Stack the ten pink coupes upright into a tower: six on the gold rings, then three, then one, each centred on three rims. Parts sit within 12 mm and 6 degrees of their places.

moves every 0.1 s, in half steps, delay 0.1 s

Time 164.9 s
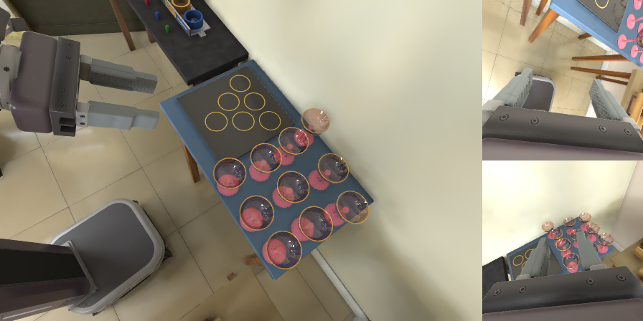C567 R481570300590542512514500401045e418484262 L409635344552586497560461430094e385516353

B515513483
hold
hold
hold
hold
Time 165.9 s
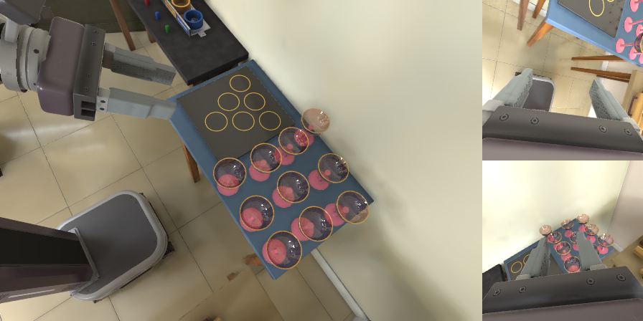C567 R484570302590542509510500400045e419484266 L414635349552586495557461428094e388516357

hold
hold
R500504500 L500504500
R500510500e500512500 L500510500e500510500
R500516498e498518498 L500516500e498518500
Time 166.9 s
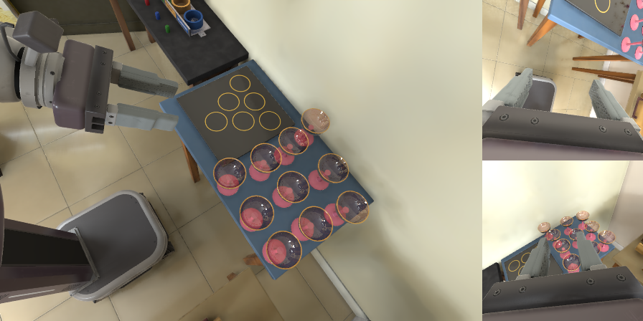C567 R484579301590542509510500400045e419495267 L414644348552585495557461428094e388527357

R498548498e501546506 L498548500e502548502
R498542500e500544500 L498542498e500544500
R498540500e500542498 L498540498e500542500
R500542498e500544500 L498542498e500544500
R500542498e500544500 L500542498e500544500
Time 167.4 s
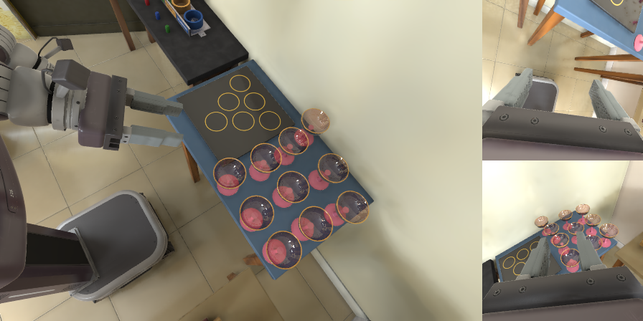C567 R483592301590542509510500400045e419507268 L413657348552586495557461428094e389540358

R498542498e500542498 L500542500e500542500
R498542498e500542500 L500540500e500542500
R500542498e500542500 L498540498e500542500
R500542498e500544500 L498542498e500544500
R498540498e498542498 L500540500e498542500
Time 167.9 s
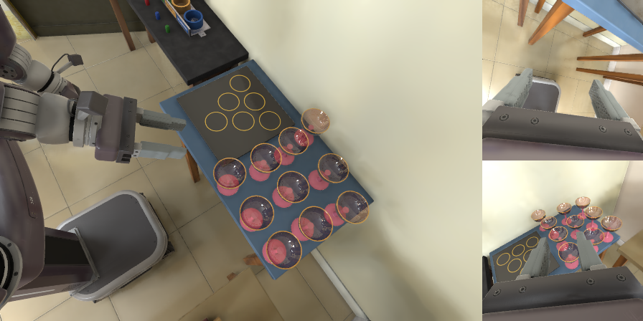C567 R484605301590542509510500400045e420519268 L413671348552586495557461428094e389552358

R498540500e500542500 L500540500e500542500
R500538500e500542500 L498540498e500540500
R500540498e500542500 L500542498e500542500
R498540498e500542500 L500540498e500540498
R498542498e500542500 L498542498e500542500
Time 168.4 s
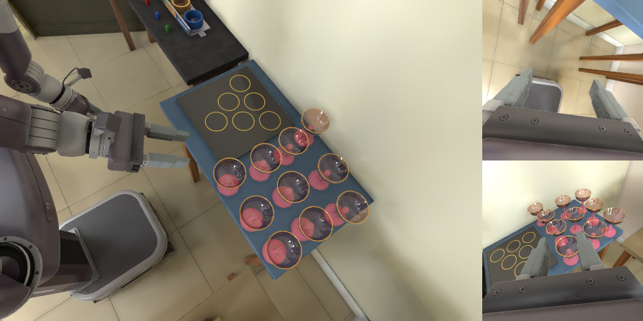C567 R484616301590542509510500400045e419531268 L414681348552586495557461428094e389564358

R500540498e500542498 L498540500e500540500
R500542498e500542500 L500540500e500542500
R498538500e500542498 L500538500e500540500
R498540500e500540500 L500540498e500540500
R498542498e500542502 L500540498e500542500
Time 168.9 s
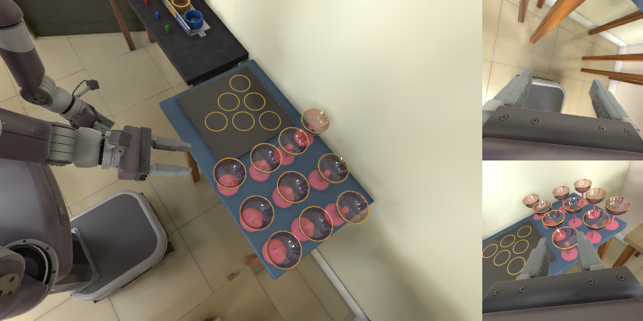C567 R484627301590542509510500400045e419543268 L414693349552586495557461428094e389575358

R500542498e500542500 L498540500e500542500
R500538498e500540498 L498540500e498540500
R498538498e500540498 L500540498e500540500
R498538498e500540498 L500538498e500540500
R500538500e500540500 L500538500e500540500
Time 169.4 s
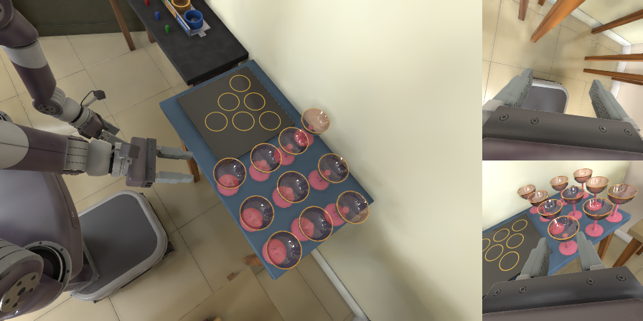C567 R483639301590542509510500400045e419554267 L413704348552586495557461428094e389587358

R500540500e500540500 L498540500e500540500
R500538498e500540498 L498538500e500538500
R498538498e500540500 L500538498e500538500
R498540498e500540502 L500538498e500540500
R500540498e500540500 L500538500e500540500
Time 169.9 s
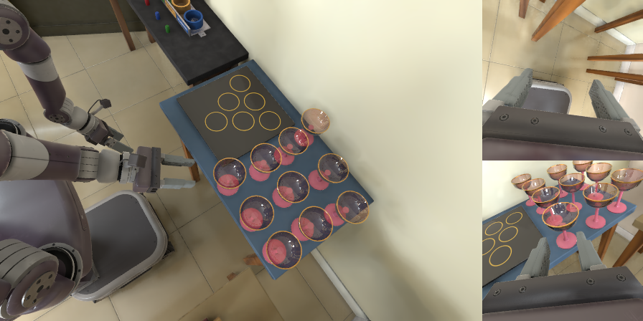C567 R483650301590542509510500400045e419566267 L413716348552586495557461428094e389598358

R500536500e498538496 L500536500e498536498
R498530500e497534492 L498530498e496530496
R498522498e497528492 L498522498e496524496
R500516498e498520496 L500516500e500518500
R500510498e500512500 L500510500e502512500
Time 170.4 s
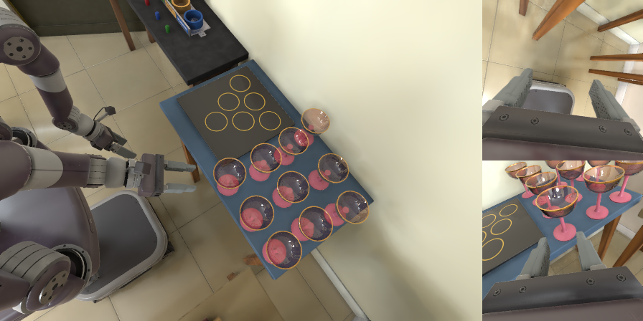C567 R483659301590542509510500400045e419574266 L413724348552586495557461428094e388606357

hold
hold
R514508501
R530518503
R546526506
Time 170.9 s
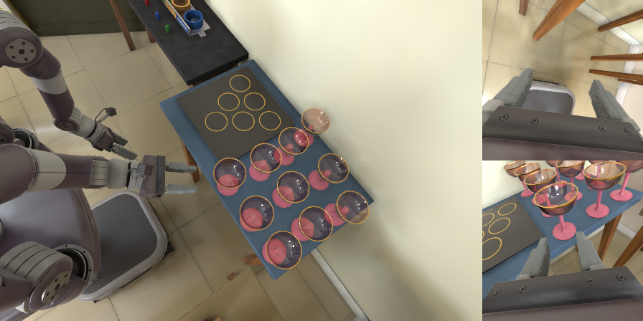C567 R486661301590542509510500400045e421576268 L413725348552586495557461428094e388606357

R556532507
R562532508
R566526508
R558518506
R546512502
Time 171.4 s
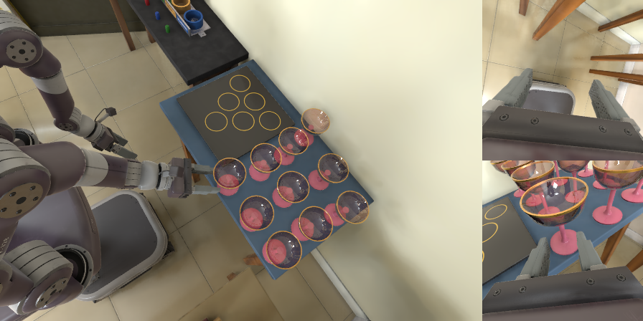C567 R502669304590542508509500400045e433583274 L413725349552586495557461428094e388606357

R534506501
R524504502
hold
R502498500
R498498498500500500462
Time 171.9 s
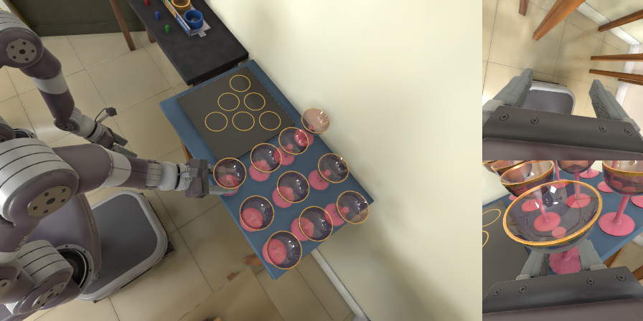C567 R510671304590542509510500400045e436585275 L413725349552586495557461428094e388606357

R498498498
hold
hold
hold
R500498500502500500497
hold
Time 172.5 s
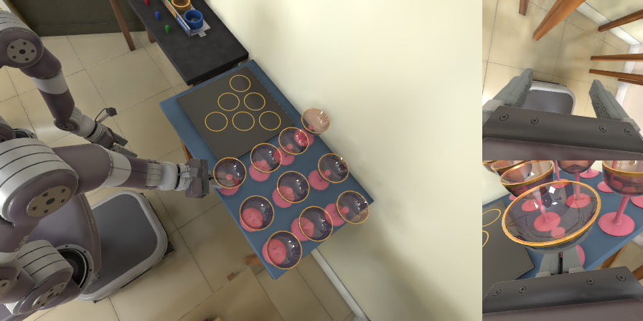C567 R510671304590542509510500400009e436585275 L413725348552586495557461428094e388606357

R498498498
hold
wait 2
R498484500
R496468500500498500500
R487460505
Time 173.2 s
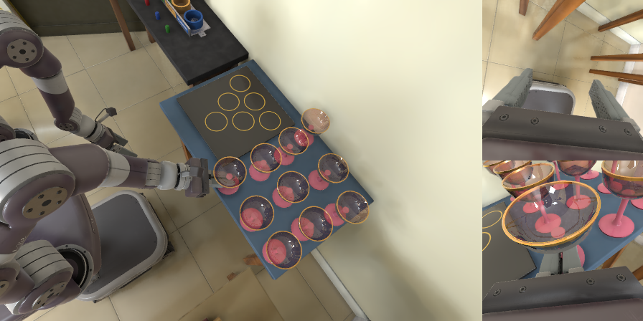C567 R509667304590542510510500401009e435583273 L413725348552586495557461428094e388606357

R479456514498496500500
R477458530498494500500
R482464544500494500500
R492470564500492500500
R502476583500490500500
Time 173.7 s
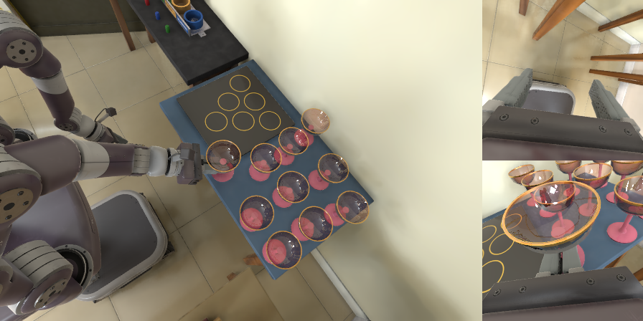C567 R505657317589543515516499401009e429578272 L413725348552586495557461428094e388606357

R511484595500490500500
R519492600502488498500
R527498601502488498500
R530502601500488500500
R533506598500488500500
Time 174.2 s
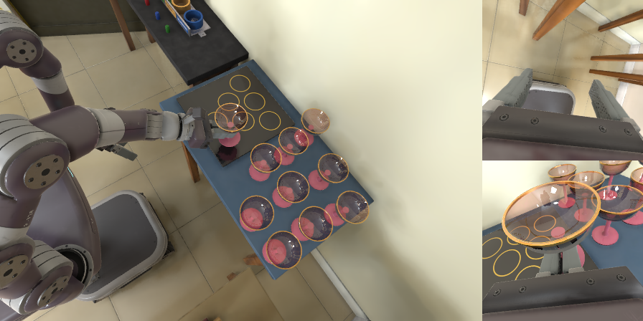C567 R511656343588543522525499403009e434585286 L413725349551586495557461428094e388606357

R535506596502486498500
R537506596502486498500
R537506594502486500500
R532504581502488500500
R528502567502490498500
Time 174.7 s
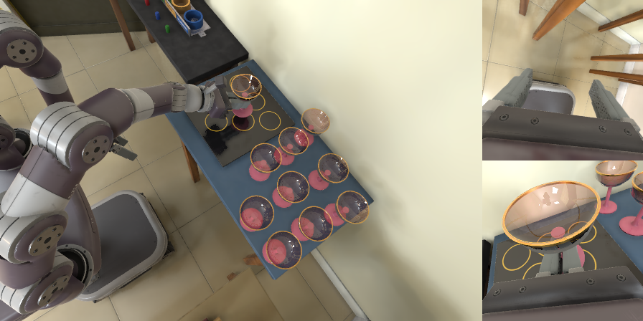C567 R521659369584543532536499407009e442598299 L413725349551586495557461428094e388606357

R521502550502492498500
R515502534 L500498498
R508500517
hold
hold
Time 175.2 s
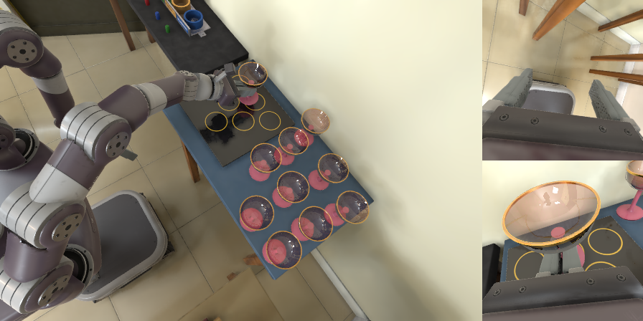C567 R524660377583543535539500408009e444604303 L414725349552586495557461428094e388606357

hold
hold
hold
R514504501
R526512506
R527520509
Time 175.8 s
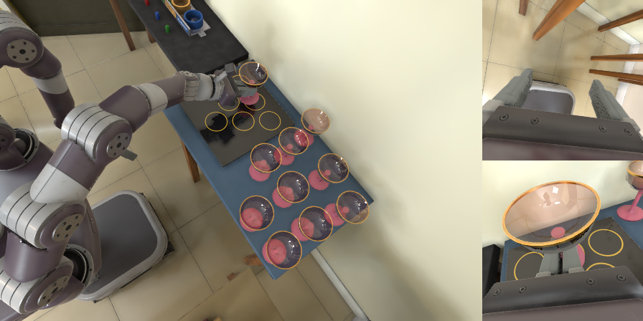C567 R526661378583543535539500408009e446607304 L413725349552586495557461428094e388606357

R521522508
R512522503
R506522501
R502520498
R500512498
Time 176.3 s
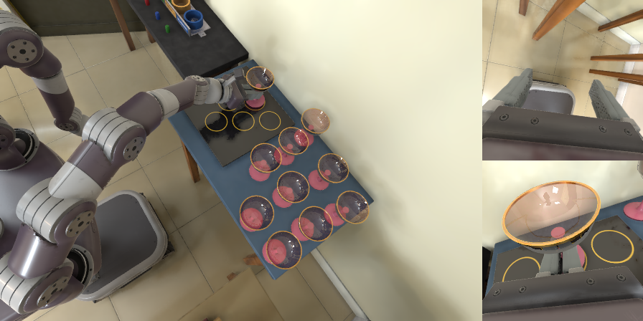C567 R531668380583543535539500408009e449613306 L414725349552586495557461428094e388606357

hold
R498500498500500500535
hold
hold
hold
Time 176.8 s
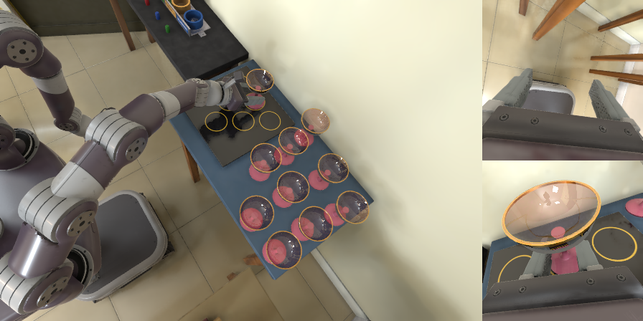C567 R531669380583542535539500408044e449614306 L413725349552586495557461428094e388606357

hold
hold
R481492488
R464488480
R454484474
R453488467
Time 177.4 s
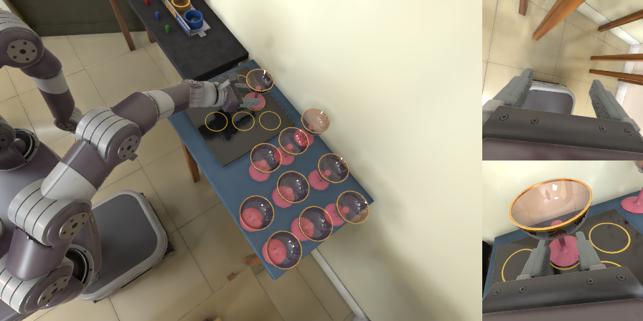C567 R523667376583542535539500408044e445608304 L413725349552586495557461428094e388606357

R459490450500502500500
R466492432500504500500
R474492417500506500500
R477494405500508500500
R484496398500508502500
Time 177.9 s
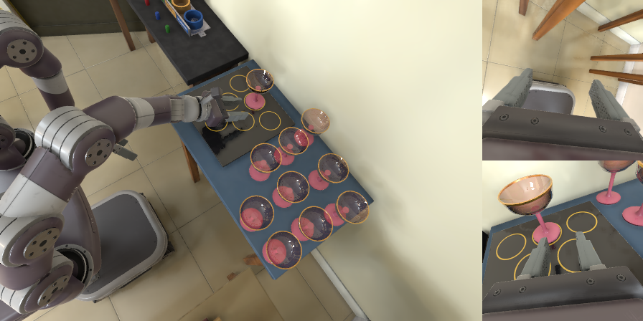C567 R515665357585542533536500407044e439595294 L414725349552586495557461428094e388606357

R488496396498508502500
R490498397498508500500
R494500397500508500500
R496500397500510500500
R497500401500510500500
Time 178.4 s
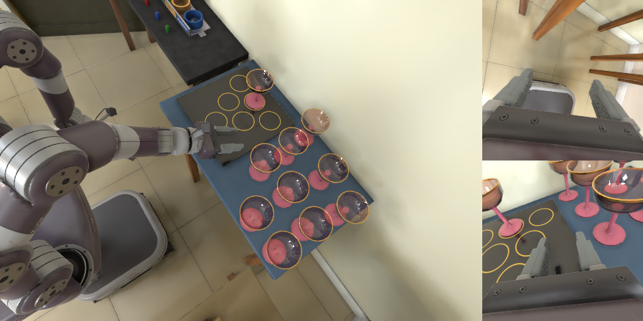C567 R513665330587542527529500404044e436587279 L414725348552586495557461428094e388606357

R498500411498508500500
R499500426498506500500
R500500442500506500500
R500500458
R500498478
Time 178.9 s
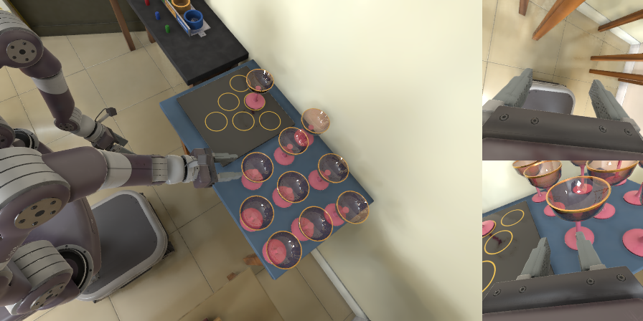C567 R513665311588542522525500403044e435584270 L414725348552586495557461428094e388606357

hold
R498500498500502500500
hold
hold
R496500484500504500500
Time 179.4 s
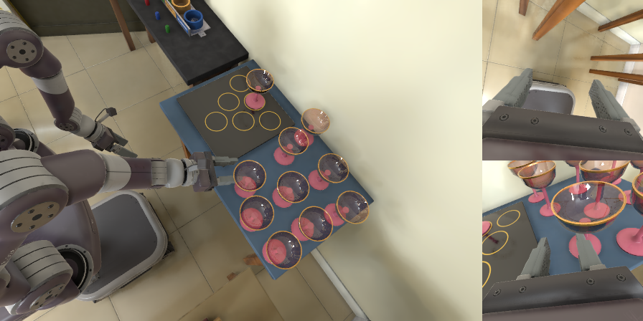C567 R513666311588542522524500403044e435584270 L414725348552586495557461428094e388606357

R493504467500508500500
R498508462500510500500
R505512464500510500500
R514510475500508500500
R521508488498508500500
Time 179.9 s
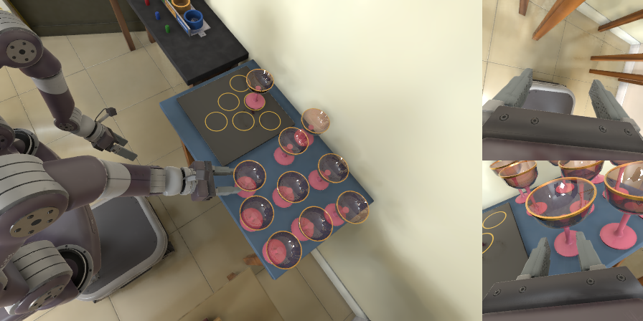C567 R514668302589542515516500401044e436585269 L414725348552586495557461428094e388606357

R530508497
R536506503
R532506503
R522504502
R510500501
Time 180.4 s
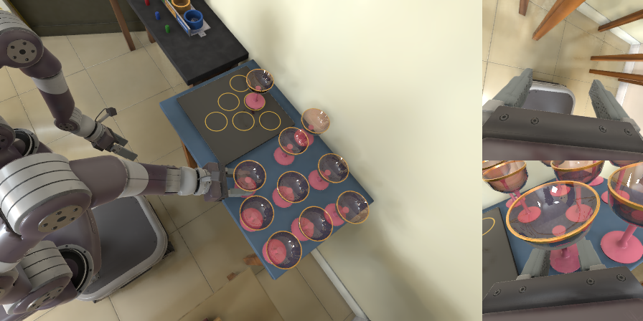C567 R523671303590542512514499401044e442588271 L414725348552586495557461428094e388606357

hold
hold
R498498500500500500463
hold
hold
hold
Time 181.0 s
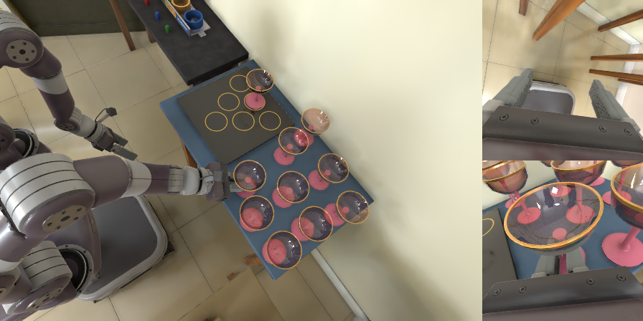C567 R523671303590542512514499401009e442588271 L414725348552586495557461428094e388606357

hold
R498498498500500500497
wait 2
R498480500
R498462504
R493454515502498500500
R489452533502494500500
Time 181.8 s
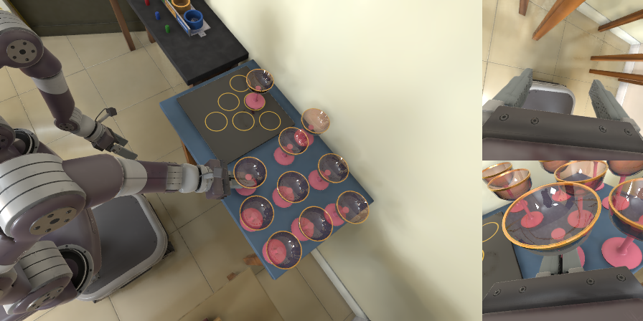C567 R522664305590543513514500401009e439584270 L414725348552586495557461428094e388606357

R482454559500490498500
R478458582500488498500
R475466596500486500500
R472474602500484500500
R472482604502484500500
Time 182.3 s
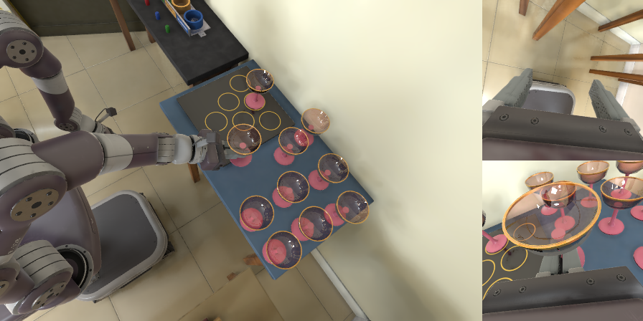C567 R516655327588542523526500403009e434582275 L414725348551586495557461428094e388606357

R472486606502484500500
R470490606500484500500
R470492606500484500500
R470492606502482498500
R470494606502482498500
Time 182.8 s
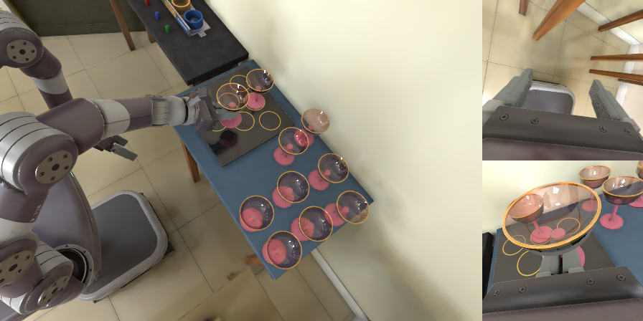C567 R508652357583543536540500408009e433586288 L414725349551586495557461428094e388606357

R476496608502482500500
R484500609502482500500
R498508604500482498500
R511516599500484498500
R520522588502486500500
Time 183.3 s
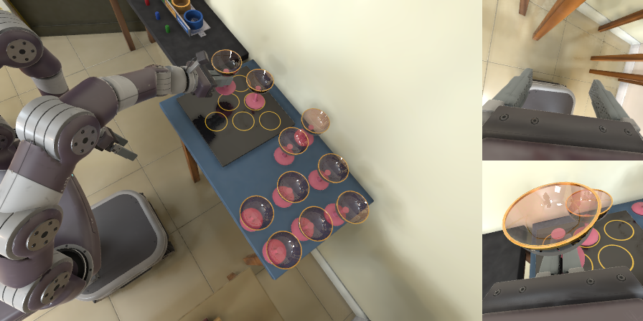C567 R506655390576543549554500416009e436599303 L414725349552586495557461428094e388606357

R523524573502490500500
R521518550502492498500
R517512532502494498500
R511506513
R506502501
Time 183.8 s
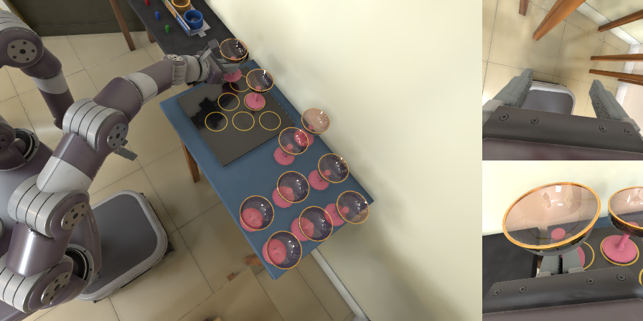C567 R510660400574543553558500419009e440611310 L414725349552586495557461428094e388606357

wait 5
R500496496
hold
hold
hold
R515504495
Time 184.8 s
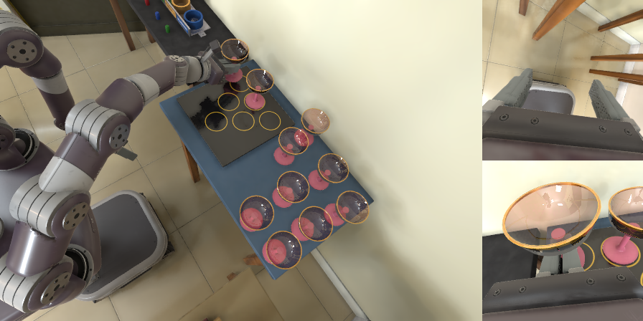C567 R511660400574542553558500419009e441611310 L413725349552586495557461428094e388606357

R529512493
R529518493
R523520494
R515522495
R506524497
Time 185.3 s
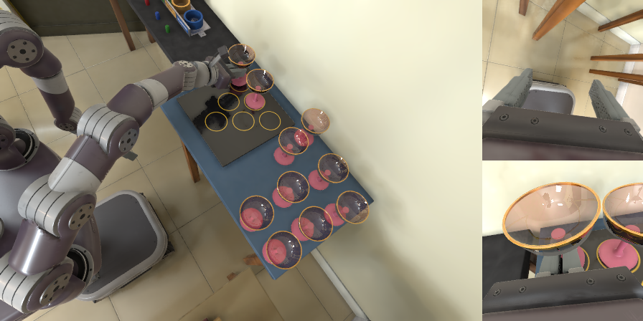C567 R518665399574542553558500419009e445617311 L414725349552586495557461428094e388606357

R502520498500500500500
R500512498
hold
R498500496500500500535
hold
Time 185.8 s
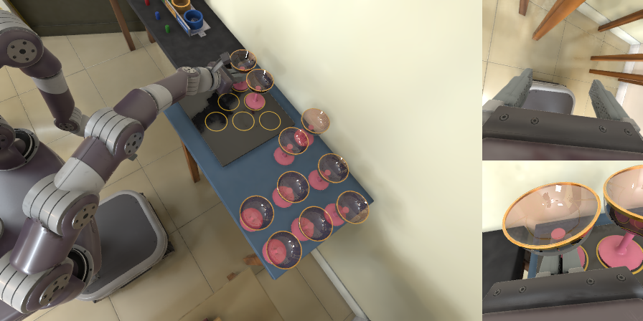C567 R518669399574542553558500419024e445619311 L413725349552586495557461428094e388606357

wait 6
R498498498
hold
hold
hold
R483492486
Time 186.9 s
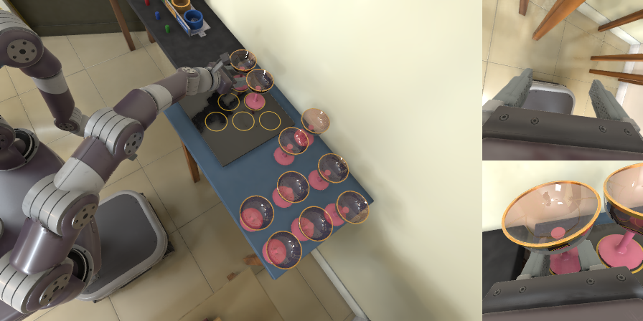C567 R518669399574543553558500419044e445619311 L414725349552586495557461428094e388606357

R468488475
R463486468
R465488465500502500500
R474488453500506500500
R486490440500510500500
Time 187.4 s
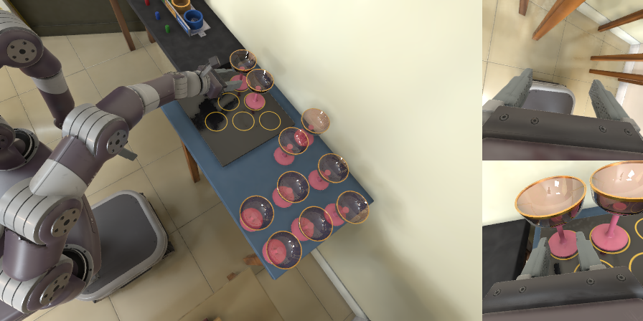C567 R509666390575542552557500418044e440608306 L413725349552586495557461428094e388606357

R499492424500512500500
R511494409500514500500
R523494402500516500500
R534496401500516500500
R539500403498514502500
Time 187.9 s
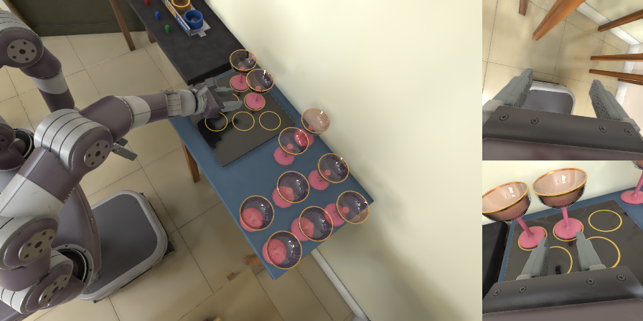C567 R513665367581542542546501411044e439599295 L413725348552586495557461428094e388606357

R543500406498516500500
R543498406500516500500
R543498406500516500500
R543500406500516500500
R541500409500516500500
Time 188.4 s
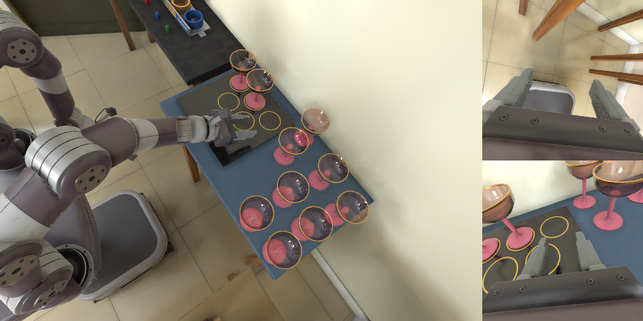C567 R525665342585542531534500406044e443595284 L414725348552586495557461428094e388606357

R536498419500514500500
R531498433498512500500
R523500448498510500500
R516498463500506500500
R508498481
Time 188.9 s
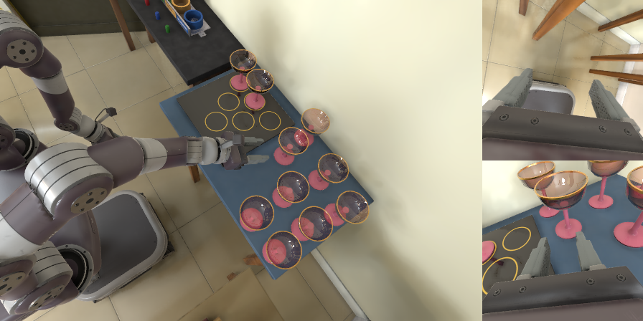C567 R533666325588542523525500403044e445594277 L414725348552586495557461428094e388606357

R501498492500502500500
hold
hold
hold
hold
R518502504
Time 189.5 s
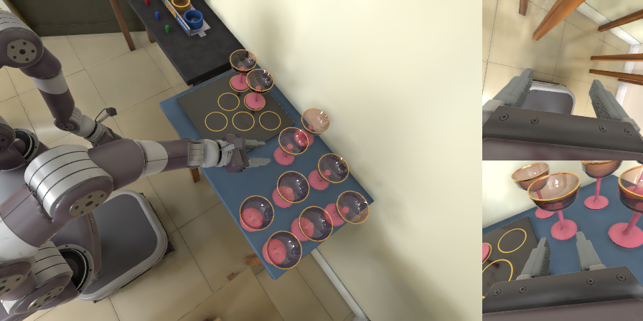C567 R533666325588542522524500403044e445593277 L414725348552586495557461428094e388606357

R537506510
R553512513
R561514514
R559512514
R551510513
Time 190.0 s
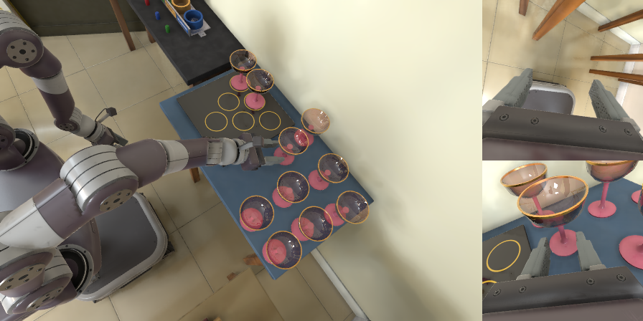C567 R549670329588543522524500403044e455601281 L414725348552586495557461428094e388606357

R539506510
R526502506
R512500501
hold
hold
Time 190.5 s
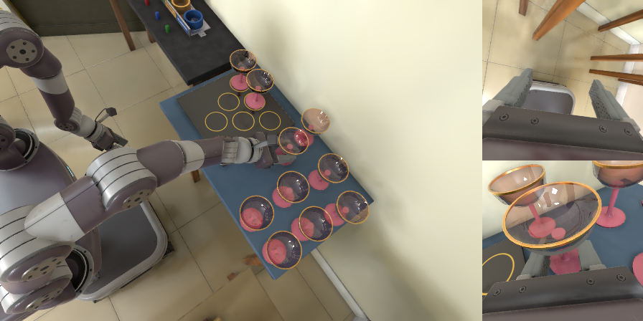C567 R554671330588542522524500403044e459605282 L414725348552586495557461428094e388606357

R498496500500500498464
hold
hold
hold
R500498498500500500497
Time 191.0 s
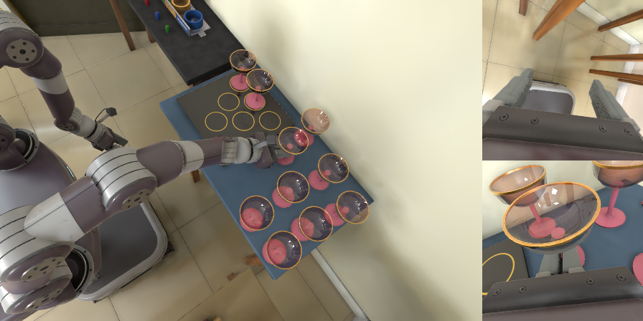C567 R554671330588542522524500403009e458605283 L414725348552586495557461428094e388606357

hold
hold
hold
R498484500
R494468499
R480460498500496502500
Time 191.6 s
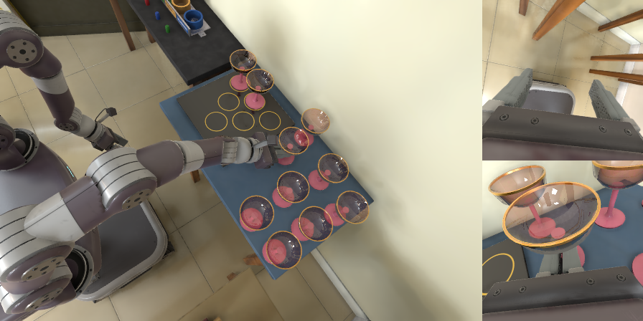C567 R554669330588542522524500403009e458603282 L414725348551586495557461428094e388606357

R466458499500492502500
R451456509500492500500
R437460524500490500500
R426468541500488500500
R420478555500488500500
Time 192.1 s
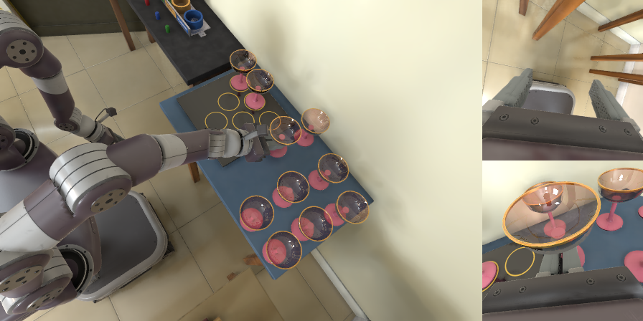C567 R539657335586542530533500406009e448593279 L414725348551586495557461428094e388606357

R418490562500488500500
R417498568500488500500
R417502570500488500500
R417506572500488500500
R421508571500486500500
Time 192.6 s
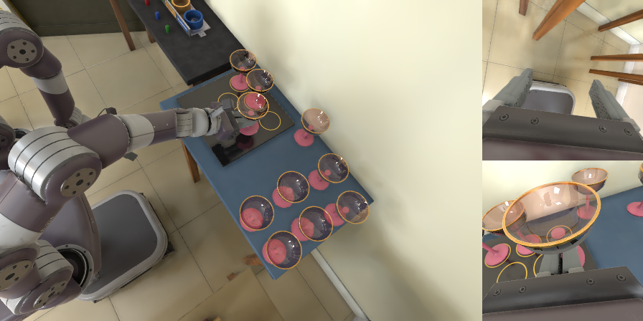C567 R516657354582542539543500410009e438591285 L414725348551586495557461428094e388606357

R427506571500486500500
R443504569500488500500
R460504566502490502500
R475504554502494502500
R486504537500496500500
